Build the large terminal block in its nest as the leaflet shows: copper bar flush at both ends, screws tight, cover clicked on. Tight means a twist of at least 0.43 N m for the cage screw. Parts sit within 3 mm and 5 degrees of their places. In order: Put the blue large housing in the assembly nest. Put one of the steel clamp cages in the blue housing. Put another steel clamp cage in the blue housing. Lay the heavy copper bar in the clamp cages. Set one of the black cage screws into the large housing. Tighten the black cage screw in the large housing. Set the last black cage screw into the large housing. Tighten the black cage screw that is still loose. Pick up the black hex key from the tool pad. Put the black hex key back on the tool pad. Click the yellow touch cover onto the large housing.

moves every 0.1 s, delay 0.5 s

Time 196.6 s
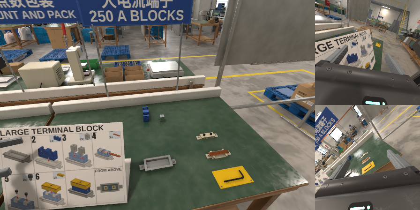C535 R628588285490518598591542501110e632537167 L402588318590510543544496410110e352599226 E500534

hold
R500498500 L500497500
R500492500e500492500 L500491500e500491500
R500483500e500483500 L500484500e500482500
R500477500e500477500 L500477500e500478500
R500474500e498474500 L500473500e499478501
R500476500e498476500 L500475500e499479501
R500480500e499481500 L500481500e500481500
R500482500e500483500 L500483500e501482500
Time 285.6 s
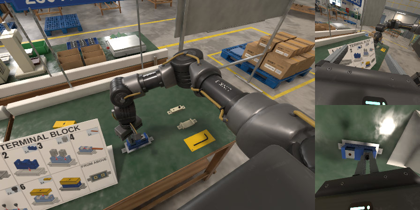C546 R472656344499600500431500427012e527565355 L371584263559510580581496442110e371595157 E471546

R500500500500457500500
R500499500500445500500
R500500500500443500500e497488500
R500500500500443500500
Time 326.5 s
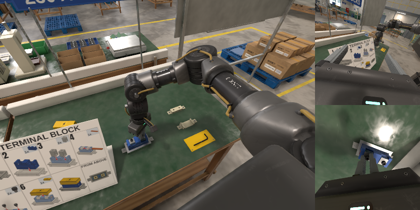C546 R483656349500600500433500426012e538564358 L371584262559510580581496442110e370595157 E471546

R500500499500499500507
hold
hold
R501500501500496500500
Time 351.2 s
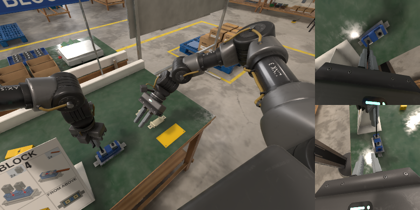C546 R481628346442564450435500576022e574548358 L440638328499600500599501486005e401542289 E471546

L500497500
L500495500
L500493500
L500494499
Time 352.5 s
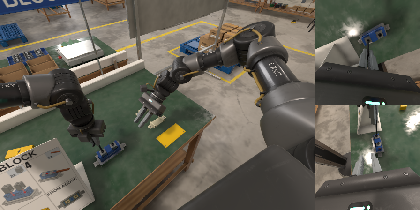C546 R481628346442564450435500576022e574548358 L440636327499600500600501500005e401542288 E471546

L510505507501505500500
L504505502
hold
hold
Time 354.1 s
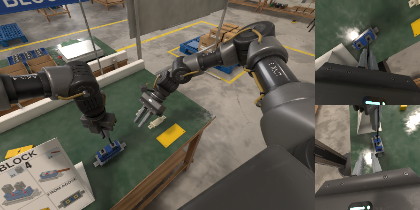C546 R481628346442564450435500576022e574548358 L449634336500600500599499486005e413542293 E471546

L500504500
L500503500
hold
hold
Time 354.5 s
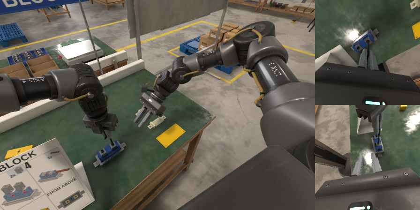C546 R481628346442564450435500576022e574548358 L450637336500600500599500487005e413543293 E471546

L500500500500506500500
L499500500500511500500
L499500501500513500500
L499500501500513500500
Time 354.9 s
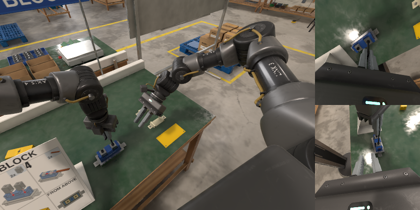C546 R481628346442564450435500576022e574548358 L450638336500600499599500487005e413544293 E471546

L499500500501513500500
L499500500501513500500
L499500501500511500500
L500500501500508500500
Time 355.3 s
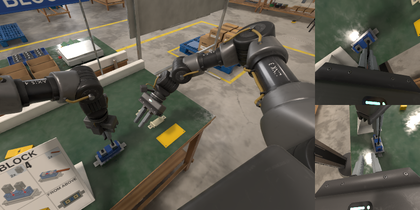C546 R481628346442564450435500576022e574548358 L449638336500600499598500479005e414544294 E471546

L500500500500506500500
L501500500500506500500
L500500500500506499500
L500500500500499500500
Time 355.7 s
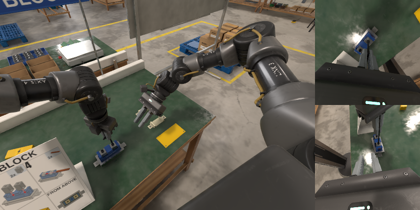C546 R481628346442564450435500576022e574548358 L449638336500600500592500460005e414542294 E471546

hold
L500500500500500500500
hold
hold
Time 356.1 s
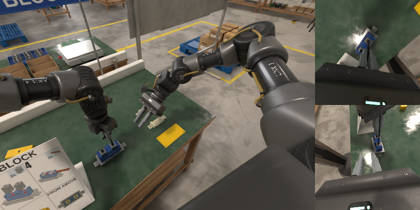C546 R481628346442564450435500576022e574548358 L449638337499600499589500454005e415542294 E471546

L500500500500493500500
L501500500500486500500
L500500500500489500500
L500500500
hold
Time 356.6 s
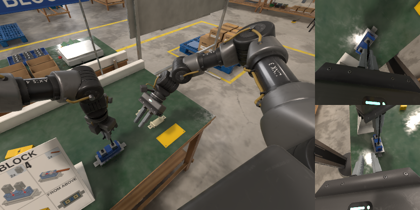C546 R481628346442564450435500576022e574548358 L449638337499600499589500455005e415542294 E471546

hold
L500497500
L500495500
L500493500
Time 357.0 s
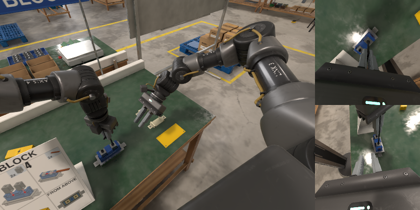C546 R481628346442564450435500576022e574548358 L449638337500600499595500468005e415543294 E471546

L500493499
hold
hold
L500500500
hold
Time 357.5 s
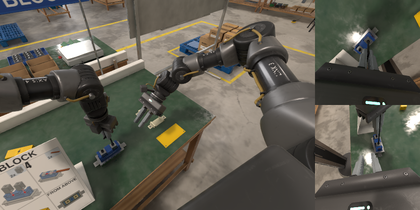C546 R481628346442564450435500576022e574548358 L449637337499600499595500468005e415542294 E471546

hold
L505495499503493497500
L511491498506486493500
L517492497509477486500
L523494497511469480500
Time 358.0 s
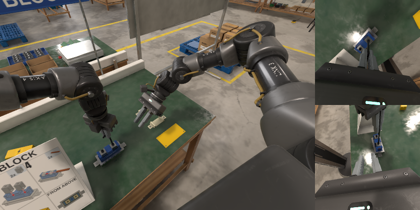C546 R481628346442564450435500576022e574548358 L449636336499600499595500468005e414541293 E471546

L526494497510465475500
L527493498507464472500
L527492498504467472500
L525493497503470472500e473538479
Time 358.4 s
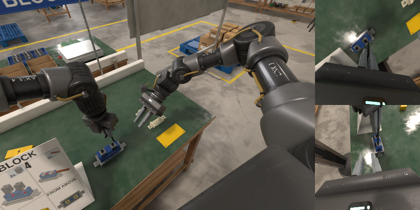C546 R481628346442564450435500576022e574548358 L454633336509599508599492487005e406543291 E471546

L519494497502478477500e480531482
L512496498501486484500
L506498499500493491500
hold
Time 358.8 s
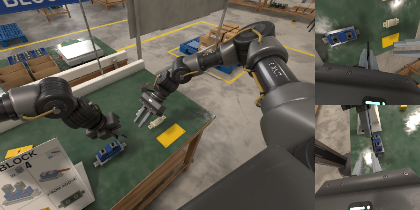C546 R481628346442564450435500576022e574548358 L465630335536588530583455534005e389557282 E471546

hold
hold
hold
hold
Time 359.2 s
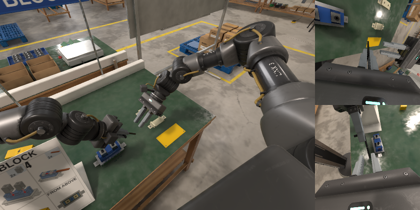C546 R481628346442564450435500576022e574548358 L471628334548577542559436550005e383566277 E471546

R494503495
R489507490
R485509486
R483509485
R485508487
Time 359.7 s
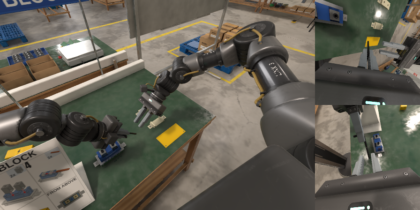C546 R481628346442564450435500576022e574548358 L471628334549577542558436550005e383567276 E471546

R490505491
R495503495
hold
hold
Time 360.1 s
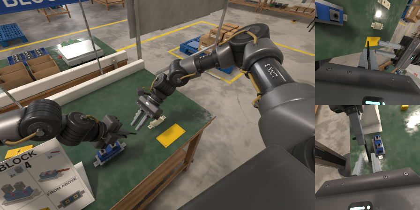C546 R476631341442564450434500576022e569551359 L471628334549577542558436550005e383567276 E471546

R500500500500500500478
hold
hold
hold
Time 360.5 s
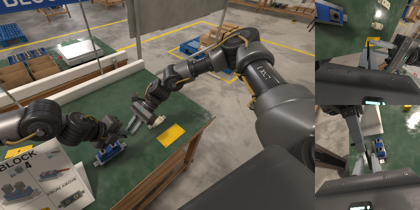C546 R472633338442564450435500576022e566553359 L471628334549577542558436550005e383567276 E471546

hold
R500499500
hold
hold
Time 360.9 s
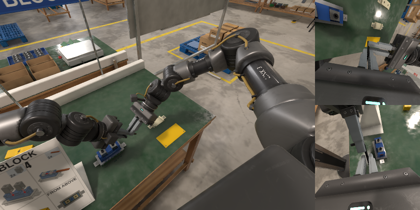C546 R472633338442564450435500576006e566553359 L471628334549577542558436550005e383567276 E471546

hold
L501500499500500500517
hold
hold
L500500500
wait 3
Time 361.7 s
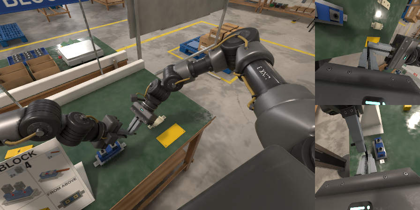C546 R472633338442564450434500576006e566553359 L471628334549577542558436550014e383567276 E471546

hold
L495492496
R501501500499501498500 L490483490
R506504502496507492500 L487476485
R512508504492515484500 L488473481
R520513507487525475500 L493472478
R527517510484533469500 L497474477
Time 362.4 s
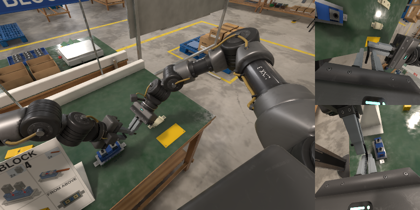C546 R472633338442564450435500576006e566553359 L471628334549577542558436550022e382566276 E471546

R530519512484538467500e506495500 L500478481
R529519512486540468500 L501485487
R528519512487543469500 L501492493
R529519512488545470500
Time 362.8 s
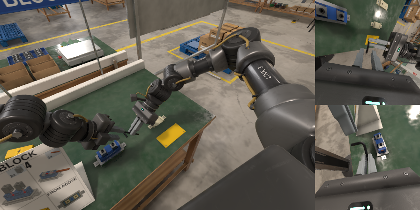C546 R476635339445569453449517584006e568552359 L466617327549576542558436550022e376558271 E471546

R530519512490547472500
R530518512493547474500e503501499
R530518512495548475500e500502500
R529517512496549477500e500504500 Le500501500
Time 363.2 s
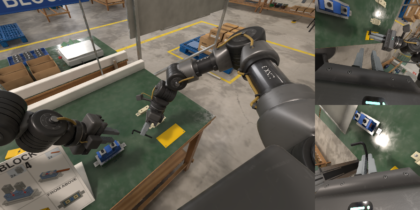C546 R488644344457583463517547586006e571552359 L466610320549577542558436550022e374553270 E471546

R529518512499551479500e501508500 Le500497502
R530518512501552481500e500507500
R530517512503552483500
R528517511505549486500
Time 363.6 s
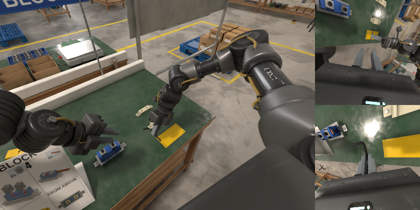C546 R501652350472593476584536542006e573554359 L466609319549577542558436550022e374552270 E471546

R522516509505540489500
R515515507504529493500
R507516503503515496500
R503518501
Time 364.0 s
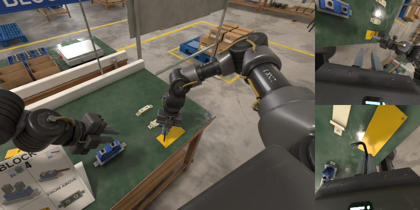C546 R514660355488599490595508469006e573557358 L466609319549577542558436550022e374552270 E471546

R501514500500500500500
R500507499
hold
hold
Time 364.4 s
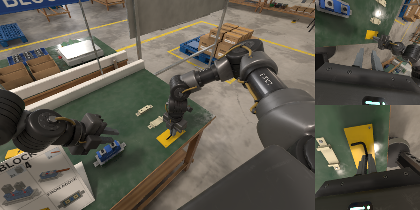C546 R523667358500600500566500425006e572562358 L466609319549577542558436550022e374552270 E471546

R500500500
hold
hold
hold
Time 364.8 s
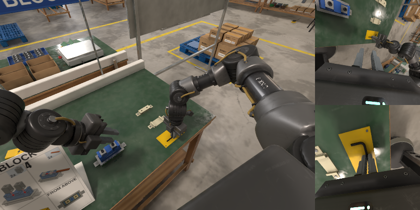C546 R523671359500600500565500424006e572565358 L466609319549577542558436550022e374552270 E471546

R500500500500500500510
hold
hold
hold
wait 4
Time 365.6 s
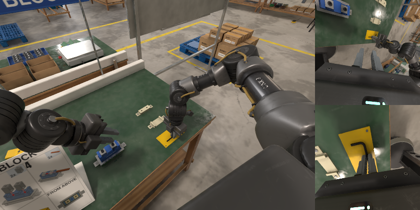C546 R523671359500600500566500424013e572565358 L466609319549577542558436550022e374552270 E471546

R500488503500500500540
R502476509502496500540
R504473528509480500540
R507476547517462500538 L500500499
R508477560521453500500e522479496
R509479564522451500500e529482494
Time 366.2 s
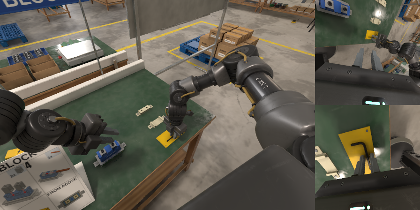C546 R523670359500600500566500425016e572563358 L466609319549577542558436550022e374552270 E471546

R508480563522451500500
R508480562522452500500
R507480559521454500500
R505480556520456500500e527506490
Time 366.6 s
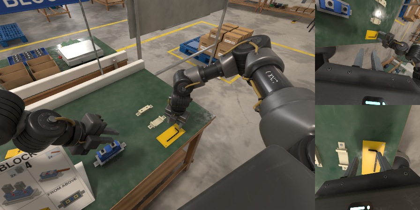C546 R526659377495598520593512465064e579555357 L466609319549577542558436550022e374552270 E471546

R505484544517464500500e520513491 Le500500501
R504488531512474501500e511509495
R502493517507485501500e504504498
R500498506
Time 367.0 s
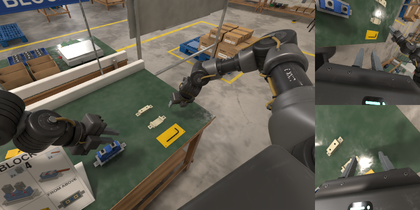C546 R529650403474588539592511538063e592552353 L466609319549577542558436550022e374552270 E471546

hold
hold
hold
hold
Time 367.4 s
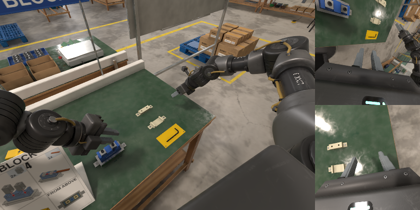C546 R531645417458581540569500572063e597555351 L466609319549577542558436550022e374552270 E471546

B500500501
B500500507
B500500516
B500500526
R497499500 B500500535
L498500499 B500500544
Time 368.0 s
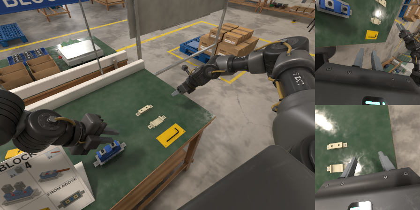C546 R531645418457581540569500573063e597555351 L466609319549577542558436550022e374552270 E471546

B500500551
L499500499500499500500 B500500557
R499499499 B500500563
B500500569
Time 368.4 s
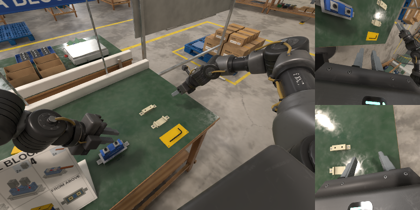C546 R531645418457581540569500573063e594555352 L466609319549577542558436550022e373552268 E471546

B500500574
R499500500 B500500579
B500500580
L499499499 B500500580
